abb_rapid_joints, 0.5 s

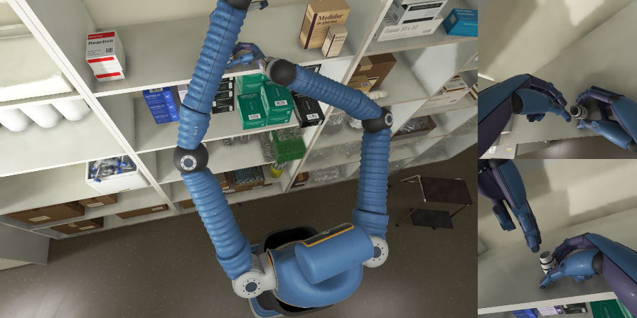R joints 116 20 -72 88 -118 64 -62, 750 166 1698, 35 83 -44, 93 -34 11, 45, tips 15 12 145, 23 72 142, 7 71 142, -9 33 64. L joints 134 18 -83 48 80 -111 46, 753 179 1771, -6 -2 -100, -93 -36 6, 14, tips 15 -28 144, 23 -57 142, 6 -57 142, -9 -32 71. Torso joints 473. Camera -21 311 2400, 44 -11 -89, -21 -98 2
T_ROB_R: MoveAbsJ [116.4,19.8,-71.9,87.5,-117.9,64.2,-62.2], vmax, fine, tool0;
T_ROB_R: g_MoveTo 44.9;
T_ROB_R: Set_thumb [15.2,11.8,144.7];
T_ROB_R: Set_index [23.4,71.9,142.4];
T_ROB_R: Set_middle [6.6,71.3,142.3];
T_ROB_R: Set_ring [-8.8,33.4,63.7];
T_ROB_L: MoveAbsJ [133.6,17.5,-82.7,48.1,80.5,-111.2,45.7], vmax, fine, tool0;
T_ROB_L: g_MoveTo 14.1;
T_ROB_L: Set_thumb [15.3,-27.5,144.2];
T_ROB_L: Set_index [23.4,-56.6,141.9];
T_ROB_L: Set_middle [6.3,-56.7,142.2];
T_ROB_L: Set_ring [-8.6,-31.6,70.9];
Set_torso [473.5];

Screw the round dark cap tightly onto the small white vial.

T_ROB_R: MoveAbsJ [116.7,21.2,-71.4,88.8,-117.2,64.7,-62.5], vmax, fine, tool0;
T_ROB_R: g_MoveTo 51.9;
T_ROB_R: Set_thumb [14.9,8.1,144.1];
T_ROB_R: Set_index [23.6,75.2,142.5];
T_ROB_R: Set_middle [6.6,74.9,142.1];
T_ROB_R: Set_ring [-8.8,31.4,69.7];
T_ROB_L: MoveAbsJ [134.3,20.8,-81.9,53.5,79.3,-109.1,45.6], vmax, fine, tool0;
T_ROB_L: g_MoveTo 17.2;
T_ROB_L: Set_thumb [15.3,-24.5,144.2];
T_ROB_L: Set_index [23.4,-58.6,141.9];
T_ROB_L: Set_middle [6.3,-58.7,142.2];
T_ROB_L: Set_ring [-8.6,-31.6,71.0];
